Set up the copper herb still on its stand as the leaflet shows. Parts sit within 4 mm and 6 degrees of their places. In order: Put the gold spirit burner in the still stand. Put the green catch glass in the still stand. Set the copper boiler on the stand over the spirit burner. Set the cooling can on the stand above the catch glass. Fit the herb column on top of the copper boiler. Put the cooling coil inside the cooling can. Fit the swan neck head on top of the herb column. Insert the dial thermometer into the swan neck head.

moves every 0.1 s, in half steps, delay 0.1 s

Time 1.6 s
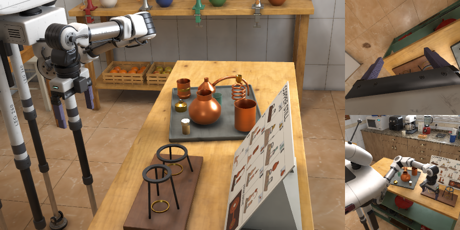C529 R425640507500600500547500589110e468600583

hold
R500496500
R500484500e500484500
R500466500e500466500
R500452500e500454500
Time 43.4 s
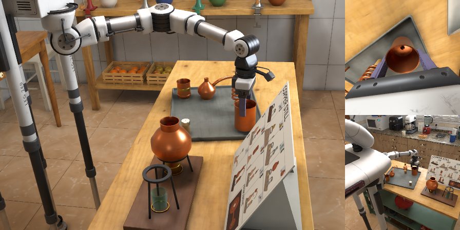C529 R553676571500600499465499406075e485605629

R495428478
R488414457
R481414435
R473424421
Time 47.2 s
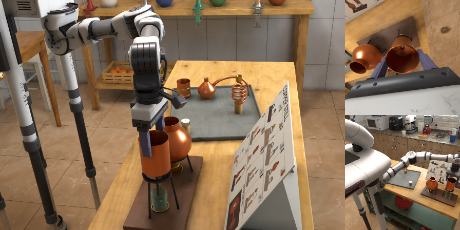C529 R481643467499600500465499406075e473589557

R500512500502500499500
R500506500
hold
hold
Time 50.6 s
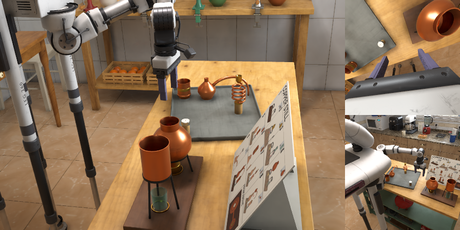C529 R490643548500600499465499406080e477584639

R510526611
R511528612e447530595
R513528611500500500497e442530589
R512528610
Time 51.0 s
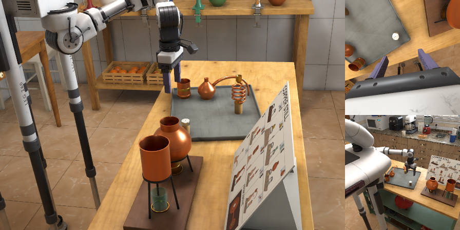C529 R492648571500600499465499406080e466590660

R512528610
R509530609
R509532609
R512532610
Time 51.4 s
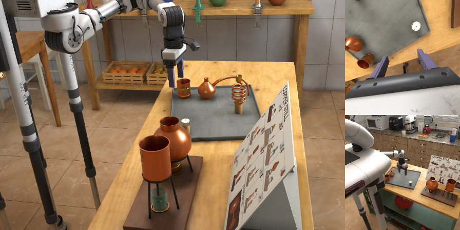C529 R495655594500600499465499406077e451595675

R512532610
R511534608
R511534608
R511536608e436530533
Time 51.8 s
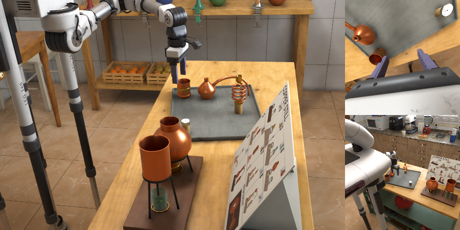C529 R497662617500600499465499406077e436600685

R510536602
R509536591
R508532569
R505524543
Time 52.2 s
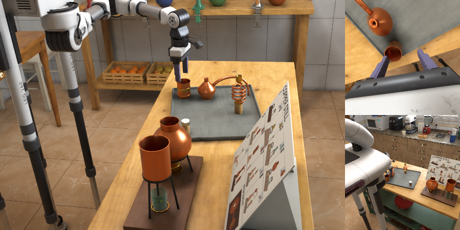C529 R499669637500600499465499406077e426605689

R503516521
R500508509
hold
hold
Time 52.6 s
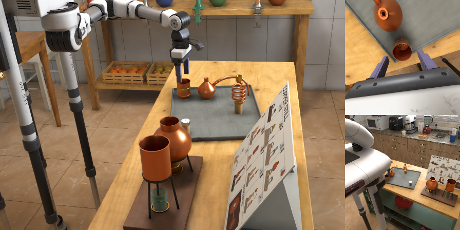C529 R500672641500600499465499406077e425606690

hold
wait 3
R502512499
R502524499501500502500
R502534499
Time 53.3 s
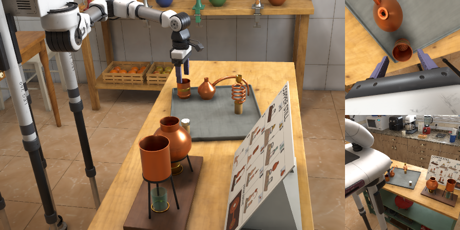C529 R500675641500600499465499406077e425607690

R503536501
R500532500
R500522500
R500512500
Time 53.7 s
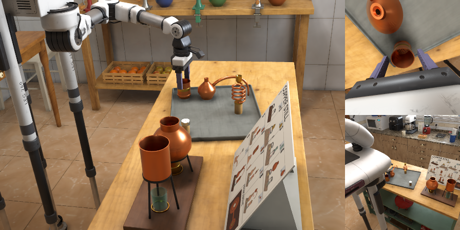C529 R500681641499600499465499406077e426610690

hold
hold
R500498500500500500469
hold
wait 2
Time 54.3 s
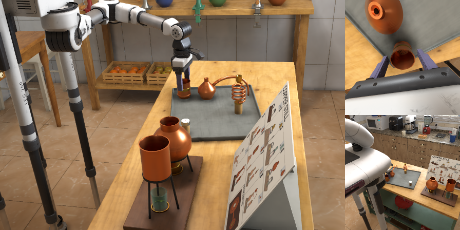C529 R500681641499600499465499406077e426610689

hold
hold
hold
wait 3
R499480498
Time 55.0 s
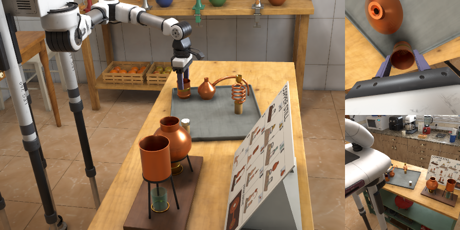C529 R500681641499600499465499406057e426610689

R500458491
R498438467
R496428438
R494428419
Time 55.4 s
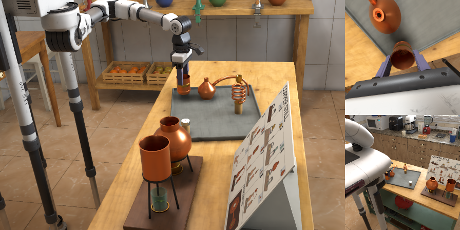C529 R500672637499600499465499406057e429604688

R493434408
R492442402e557474471
R492446397
R493450396
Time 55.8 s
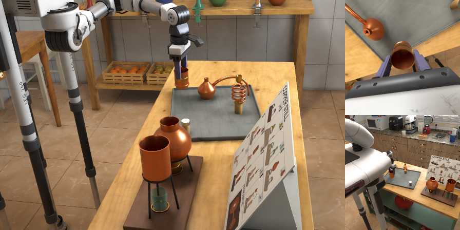C529 R498659617499600500465499406057e440597683

R493452395499500498500
R493454395
R492456393
R493458392
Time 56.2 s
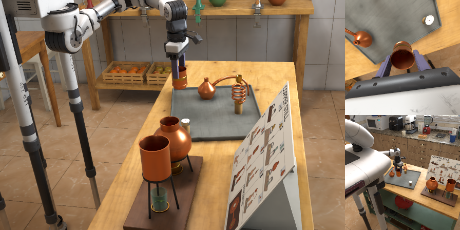C529 R497649595500600500465500406057e454590671

R493460392
R492460393
R492462393
R492464390
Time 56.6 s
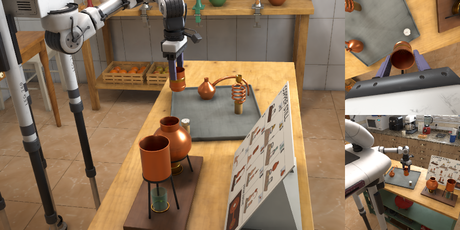C529 R495642575499600500465500406057e465585659

R492466390
R492466390
R491468391e539484401
R490472389
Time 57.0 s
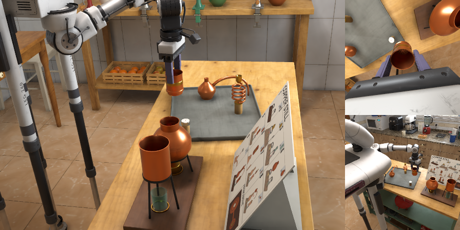C529 R493633549499600500465500406057e477578634

R491474388
R491478388e527504392
R491482388e527524392
R492492397e518520399
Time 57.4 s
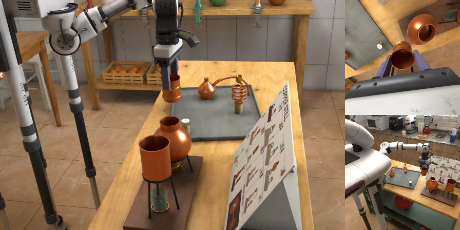C529 R491629526499600500465500406057e483579611

R493500413
R493510442
R497516470
R501512490
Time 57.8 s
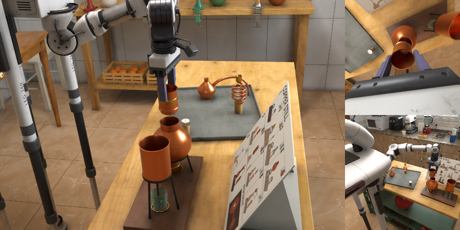C529 R490630510499600500465500406057e484581598

R501504497
hold
hold
hold
hold
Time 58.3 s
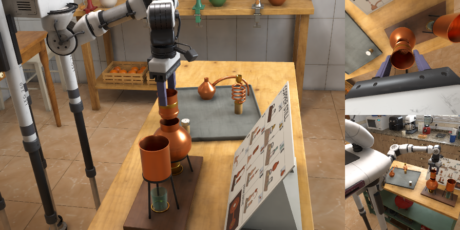C529 R490631509499600500465499406057e484581598

hold
R500512500
R500524500501500502500
R500528500
R500522500
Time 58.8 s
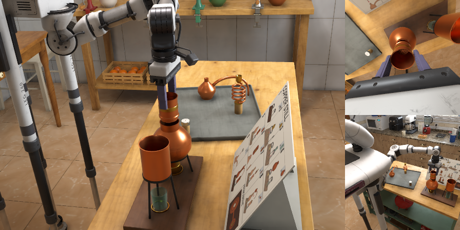C529 R490635509499600500465500406057e484583598

R500516500
R500512500
R500508500
hold
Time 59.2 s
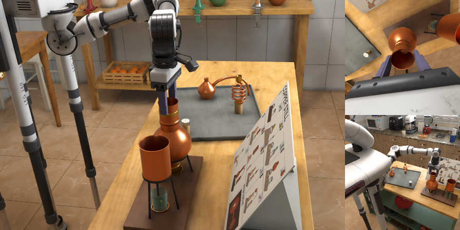C529 R490638509499600500465500406057e485585598

hold
R500500500
hold
hold
hold
R500502500500500500515
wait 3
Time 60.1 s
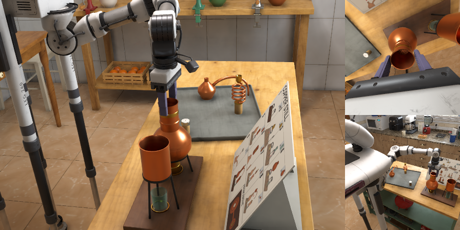C529 R490638509499600500465500406068e485585598

hold
hold
R500488500
R500470500
R502454504
